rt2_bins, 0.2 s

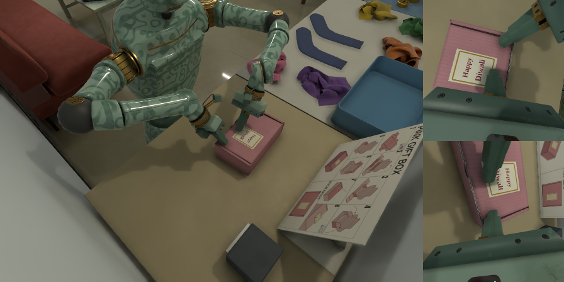R 542 -159 885, 51 27 -82, 85 2 53, 0. L 551 -78 886, 3 -53 -84, -100 -3 -1, 0. Base. Camera 847 -544 1597, -39 41 -82, 76 65 -3

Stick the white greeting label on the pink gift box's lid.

0 128 128 134 128 128 128 255 128 130 135 128 128 128 254 128 128 128
